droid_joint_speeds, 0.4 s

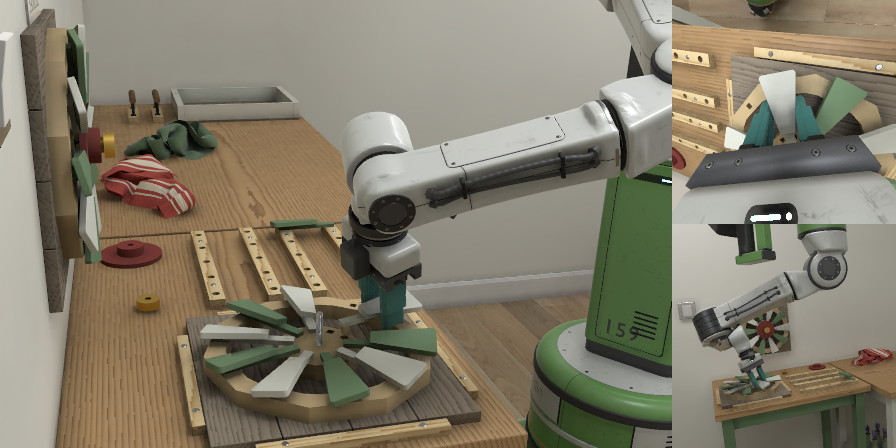R joints -44 71 107 88 -90 -79 -26, 723 -79 62, -31 -15 -94, 28 93 -24, 32. Torso joints 487. Base. Camera 1448 435 483, -73 -60 -33, -64 77 2

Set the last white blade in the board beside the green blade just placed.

[0.02, -0.02, 0.00, -0.05, -0.01, -0.01, 0.05, 0.89, 0.000, 0.000, 0.000, 0.000]
